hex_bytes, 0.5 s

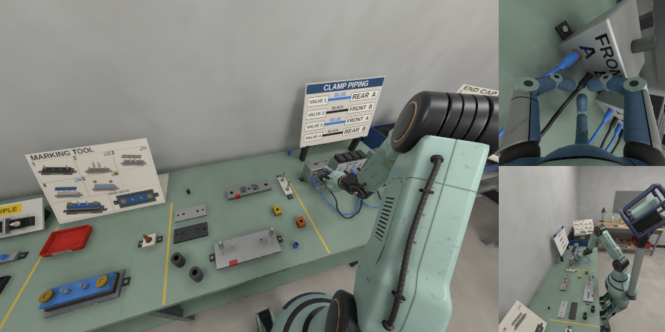R 361 631 535, -15 70 70, 76 -37 53, 20, tips 0 -19 132, 15 8 132, -16 9 132. Base. Head -15 45. Camera 673, 0 71 71, 100 0 0

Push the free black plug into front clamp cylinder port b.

7BF8105A48377B67EEBFD80079B7FA82F81E7EE7C28257FF800800800800800
